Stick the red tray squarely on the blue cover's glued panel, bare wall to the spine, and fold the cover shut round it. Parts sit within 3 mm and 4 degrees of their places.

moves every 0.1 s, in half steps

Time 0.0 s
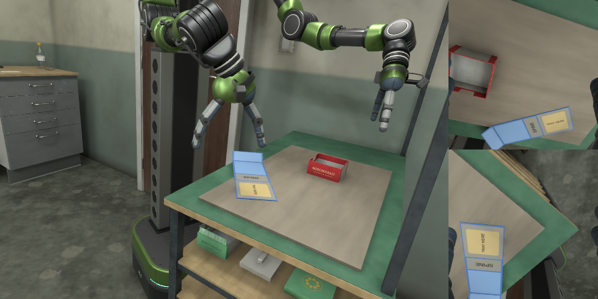C520 R506547396501600499402501480126t500425646i512574647m488574647e451487472 L612538441500600499460500408126t500575645i512426647m488426647e565474525

R498498502 L498498502
B500497500
B500490500
B500480500
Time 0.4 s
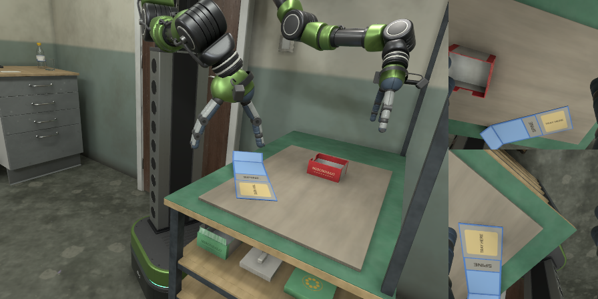C520 R504547395501600499402501480126t500425646i512574647m488574647e450487471 L611538440500600499460499408126t500575645i512426647m488426647e563474524

B500470500
B500460500
B500452500
B500445500
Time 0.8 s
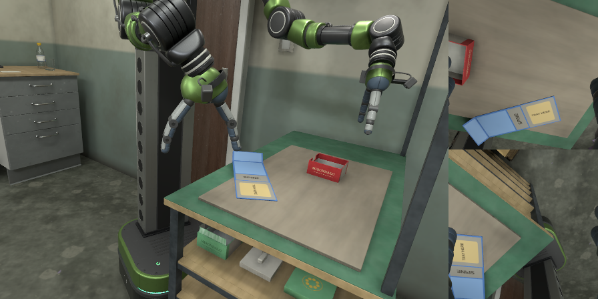C520 R491547386501600499402501480126t500425646i512574647m488574647e437487462 L598538432500600499460499408126t500575645i512426647m488426647e550474515

B500441501
L500498504 B500438501
B500436500
B500435500
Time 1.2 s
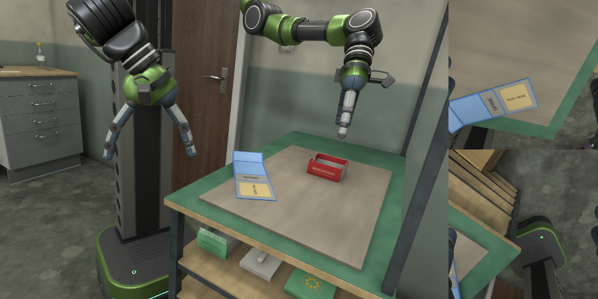C520 R466547370501600499402501479126t500425646i512574647m488574647e414487448 L573538415500600499460500408126t500575645i512426647m488426647e528474501

B500437500
B500440500
B500445500
B500451501
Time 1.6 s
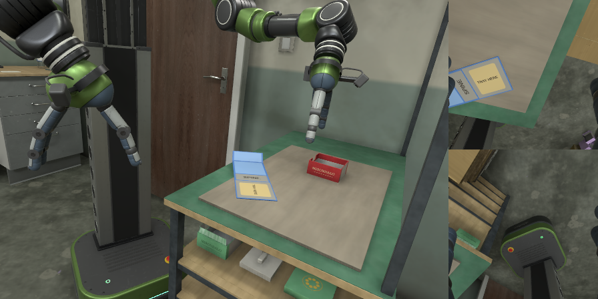C520 R444547355502600499402502479126t500425646i512574647m488574647e393487433 L551537401500600500461500408126t500575645i512426647m488426647e506474487

B500458500
B500467500
B500477500
B500487500
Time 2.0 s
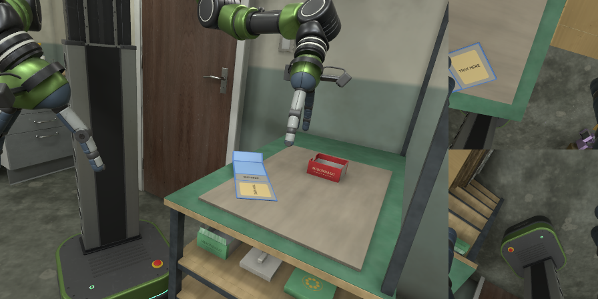C520 R434547348502600499402502479126t500425646i512574647m488574647e380487425 L540537394500600500461500408126t500575645i512426647m488426647e494474479

hold
hold
hold
hold
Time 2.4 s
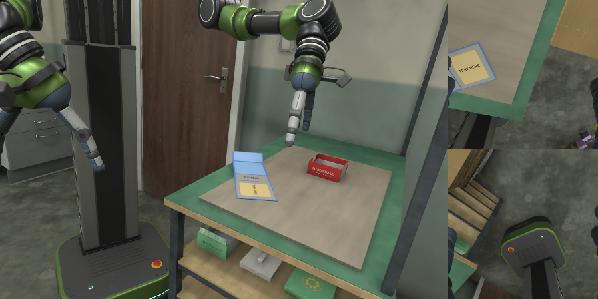C520 R434547349501600499402501479126t500425646i512574647m488574647e379487425 L541538394500600499461500408126t500575645i512426647m488426647e493474478

hold
hold
R496496508498498498500 L501500510498500498500
R499492518494494496500 L511504525496502496500
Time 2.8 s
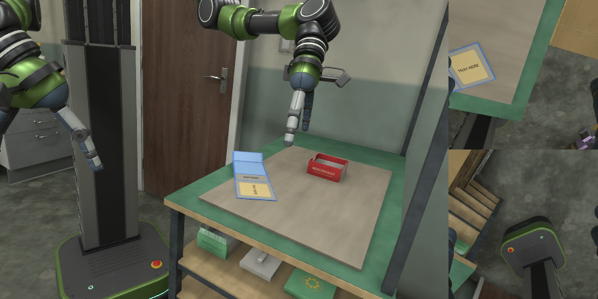C520 R433547349502600499402502479126t500425646i512574647m488574647e379487425 L540538394501600499460500408126t500575645i512426647m488426647e492474478

R500488536491486490500 L526512547495502490500
R501482552487480485500 L539518566493504486500
R501476568481474481500 L552526587491504480500
R500472578479470477500 L559530601487506477500
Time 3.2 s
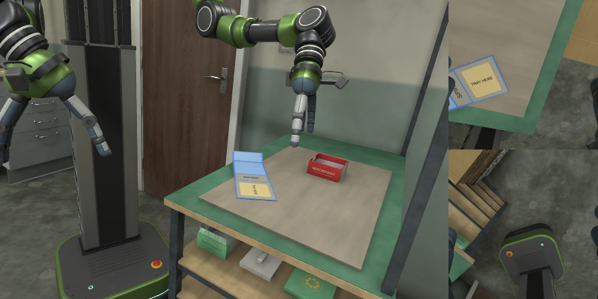C520 R434544357510599491406507468126t500425646i512574647m488574647e376491433 L547541405509599495458499409126t500575645i512426647m488426647e491480485

R500472584477468477500 L565534609487506475500
R500472584475466475500 L566534614485508473500
R500472586475466475500 L568536614485508473500
R500472586475464475500 L568536614485508473500
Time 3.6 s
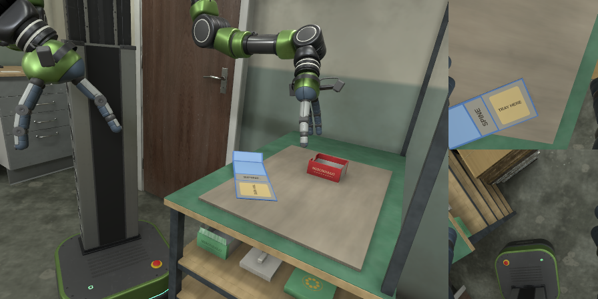C520 R435540370526595481415514450126t500425646i512574647m488574647e369497448 L559547422522597486454497411126t500575645i512426647m488426647e487487498

R500470586475466475500 L568536612487506473500
R500470584475464475500 L566536612487506473500
R498472584475466475500 L566536612487506473500
R498472584477466473500 L566536614487506473500
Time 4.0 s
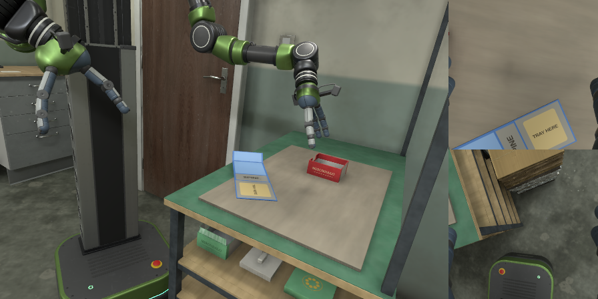C520 R436535383543587475428516432126t500425646i512574647m488574647e363499461 L570553439535591478451497413126t500575645i512426647m488426647e485491509

R500472584477466473500 L566536614487508473500
R500472584475464473500 L568536614487508473500
R500472584475464475500 L568536614485506473500
R500472584475464475500 L568536612485506473500
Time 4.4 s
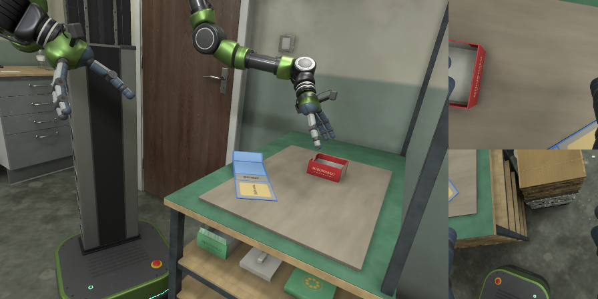C520 R436530396560576474445515417126t500425646i512574647m488574647e357499473 L582559457546583469447498415126t500575645i512426647m488426647e486492516

R500472584475466475500 L566536612485506473500
R500472582475466475500 L567536610487506473500
R500472582475466475500 L561532603489506475500
R498474582477466475500 L553528593491506480500
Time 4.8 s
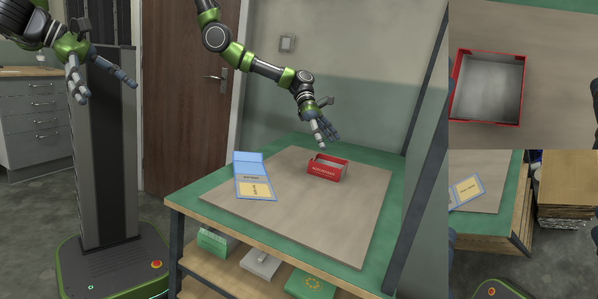C520 R437525410574563477464508407126t500425646i512574647m488574647e352498483 L593564474556573461443499417126t500575645i512426647m488426647e492490521

R498476576479468475500 L542520572493504484500
R499478566481470477500 L530514550495502488500
R499482550485476483500 L517508529
R498488536489484487500 L505502514498500496500
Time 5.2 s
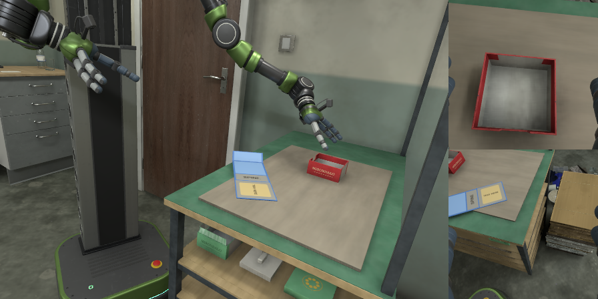C520 R438522420584552483479502402126t500425646i512574647m488574647e349496489 L598567482560568458442500418126t500575645i512426647m488426647e500486525

R497492520
hold
hold
hold
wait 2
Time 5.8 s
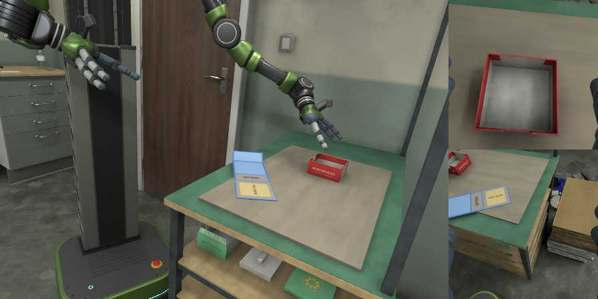C520 R438521422585550484481500402126t500425646i512574647m488574647e348496491 L598567482560568458442500418126t500575645i512426647m488426647e500486525

hold
R496500502 L496496500
hold
R496498502 L496496502
R496498502
hold
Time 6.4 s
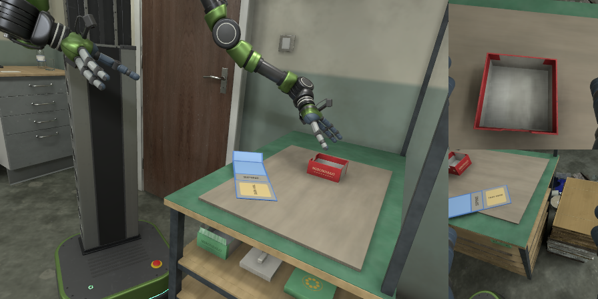C520 R438521422585550484481500402126t500425646i512574647m488574647e348496491 L598567482560568458442500418126t500575645i512426647m488426647e500486525

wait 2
L498496500
R496498500e502508496 Le496510500
Re502516496 Le490520499
Re502524496 L496496500e482534501
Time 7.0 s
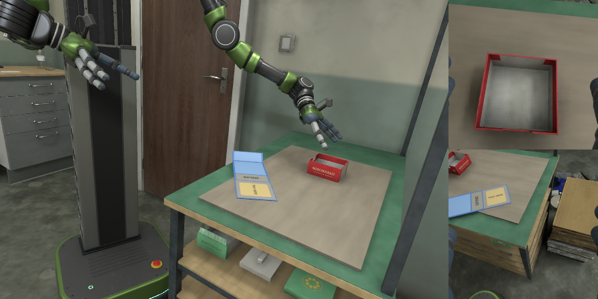C520 R437521422585550484481500402126t500425646i512574647m488574647e348496491 L598567482560568458442500418126t500575645i512426647m488426647e499487525

Re502532496 Le478544501
Re502540494 Le476552501
Re502548492 L498496500e474558501
Re504554492 Le476564501
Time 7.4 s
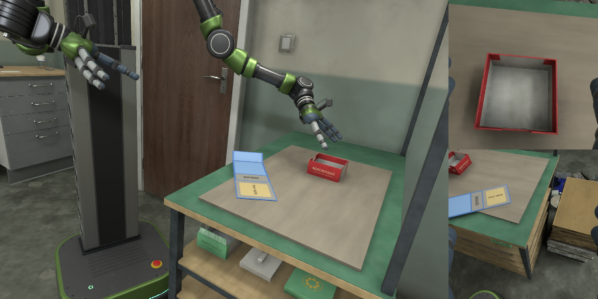C520 R437521422585550484481500402126t500425646i512574647m488574647e348502490 L598567482560568458442500418126t500575645i512426647m488426647e495495525

Re505558490 Le478566501
Re507560488 Le480566501
Re507560486 Le482564501
Re507558484 Le484562501
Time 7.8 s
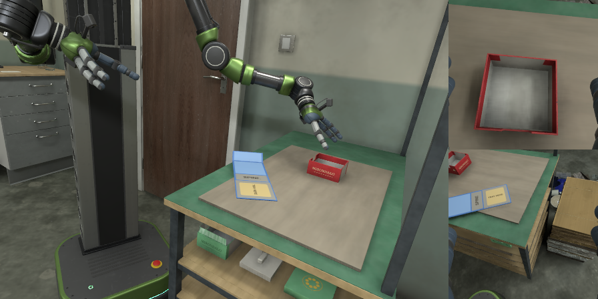C520 R437521422585550484481500402126t500425646i512574647m488574647e349511489 L598567482560568458442500418126t500575645i512426647m488426647e492505526

Re507556484 Le488558501
Re507552484 L498498502e490552501
Re507546486 Le494544500
Re507538486 Le496536500
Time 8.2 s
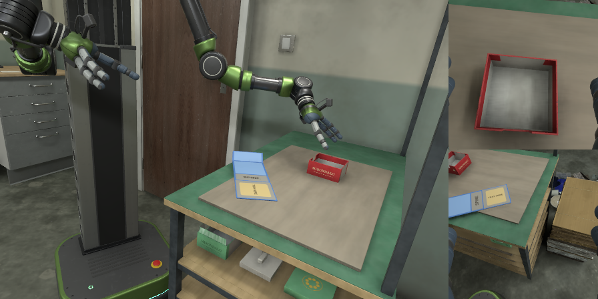C520 R437521422585550484481500402126t500425646i512574647m488574647e350520487 L598567482560568458442500418126t500575645i512426647m488426647e490514526

R498500502 L496500500
Re504518492 Le500518498
hold
L498498500
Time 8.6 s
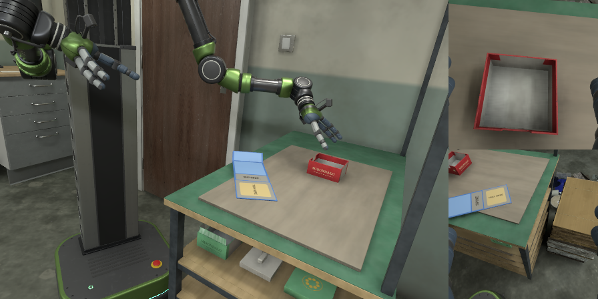C520 R437521422585550484481500402126t500425646i512574647m488574647e350523486 L598567482560568458442500418126t500575645i512426647m488426647e489518526

hold
hold
L500506500
L504518496
L510536493
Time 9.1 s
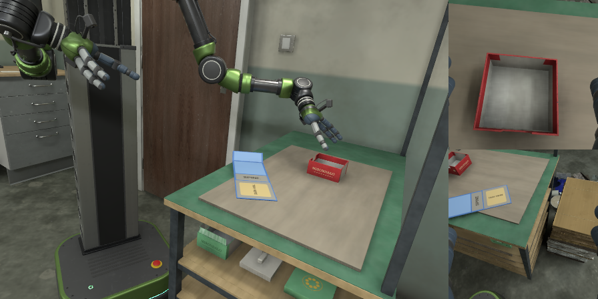C520 R437521422585550484481500402126t500425646i512574647m488574647e350524486 L598567482560568458442500418126t500575645i512426647m488426647e490518526

L516552491
L516566491
L514570493
L508566494
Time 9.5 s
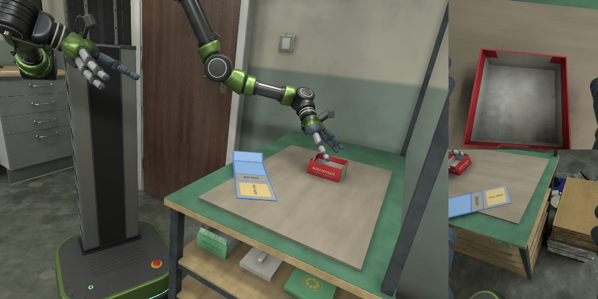C520 R438521422585550484481500402126t500425646i512574647m488574647e350524486 L602577481560568458442500418126t500575645i512426647m488426647e496515525

L504556496
L500540498
L498526500
hold
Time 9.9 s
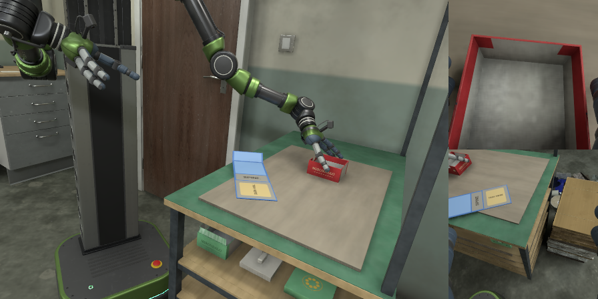C520 R438521422585550484481500402126t500425646i512574647m488574647e350523486 L602585480560568458442500418126t500575645i512426647m488426647e500512524

hold
hold
Lt500496500i500504500m500504500
Lt500488500i500512500m500512500
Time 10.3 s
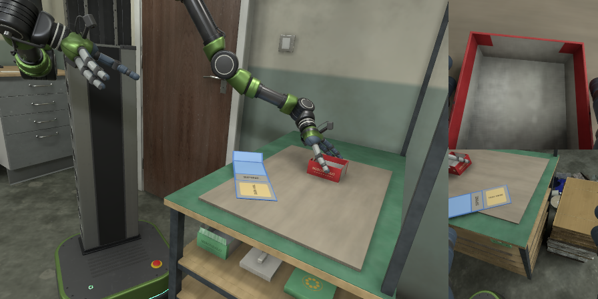C520 R437521422585550484481500402126t500425646i512574647m488574647e350523486 L602586480560568458442500418126t500573646i512429647m488429647e501512524

Lt500488500i500512500m500512500
L498498500500502500500t500489500i500511500m500511500
Lt500492500i500511500m500511500
Lt500499500i500501500m500501500
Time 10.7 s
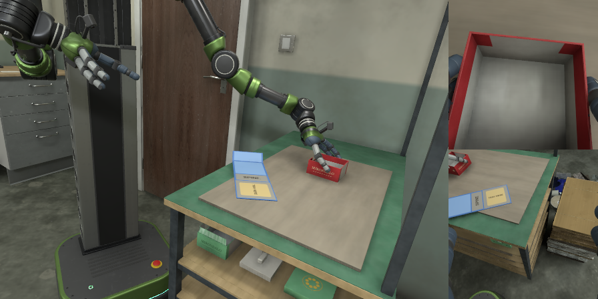C520 R438521422585550484481500402126t500425646i512574647m488574647e350523486 L602586480559568457442500419107t500563645i512440646m488439646e501512524

L498498500500500500500t500496502i500502501m500502501
Lt500491502i500504501m500504501
L498496500t500490502i500506501m500506501
L498490502i500508501m500508501
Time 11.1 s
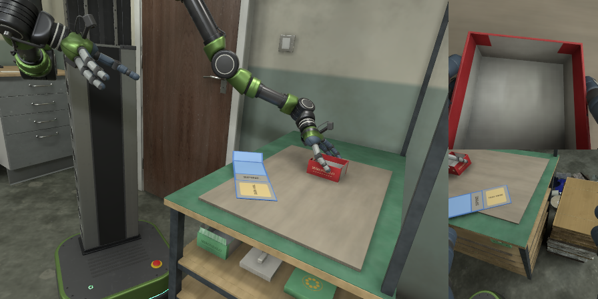C520 R437521422585550484481500402126t500425646i512574647m488574647e350523486 L602586480559568457442500419106t500561646i512438647m488438647e501512524

L498480502i500509501m500509501
L498466502
L496456500t500492501
L496456500
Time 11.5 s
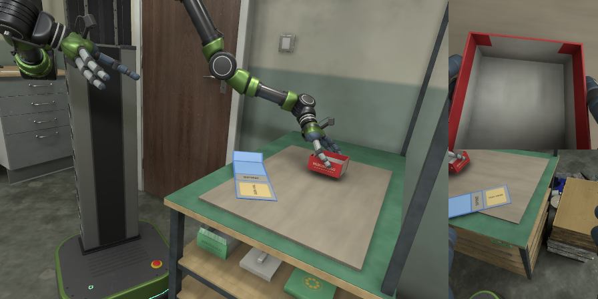C520 R438521422585550484481500402126t500425646i512574647m488574647e350523486 L602581480559568457442500419106t500562646i512439647m488439646e499513524

L498464500
L496478500
L498488500
hold
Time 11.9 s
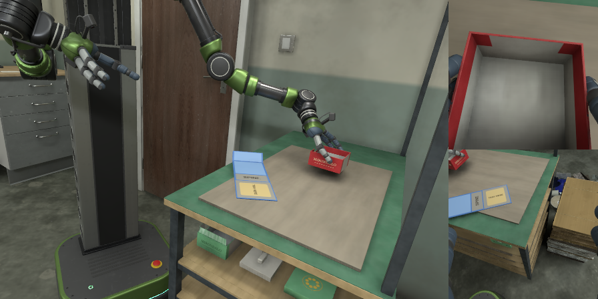C520 R437521422585550484481500402126t500425646i512574647m488574647e350523486 L602578480559568457442500419106t500562646i512439647m488439646e497514525

hold
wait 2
L494492498500496500500
L488486495500490500500
L480480491500482500500
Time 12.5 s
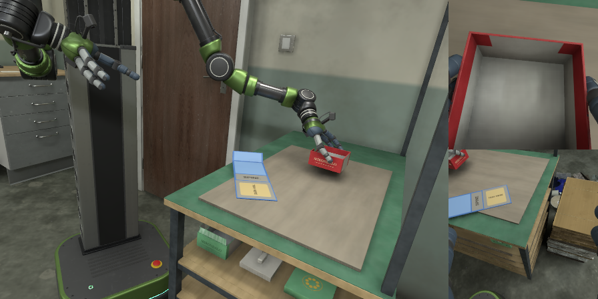C520 R438521422585550484481500402126t500425646i512574647m488574647e350523486 L602578480560568458443500418106t500562646i512439647m488439646e496515524

L473474485500472500500
L463472480500464500500
L457472476500458500500
L455476474500454498500
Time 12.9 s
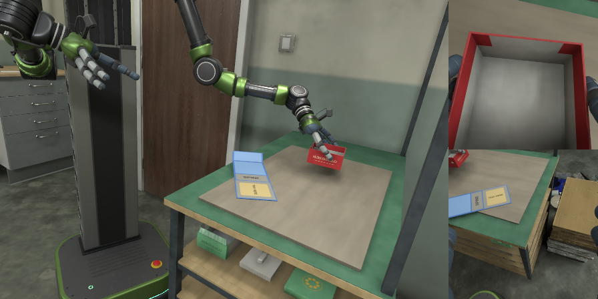C520 R438521422585550484481500402126t500425646i512574647m488574647e350523486 L598574478565569468456500410106t500562646i512439647m488439646e484520523

L453484474500452498500
L453492474500450498500
L453498474500450498500
L453504474500452498500
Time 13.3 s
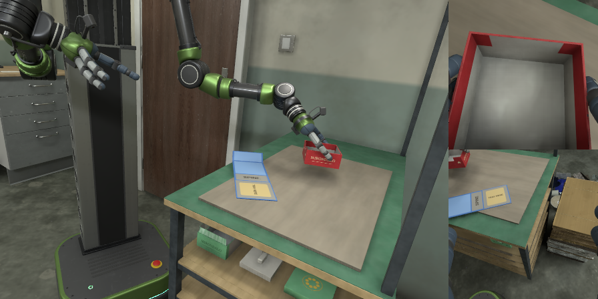C520 R437521422585550484481500402126t500425646i512574647m488574647e350524486 L591572474571569487481501402106t500562646i512439647m488439646e471524522

L453510472500452500500
L453516474498452500500
L453520472498452498500
L453528472498452498500
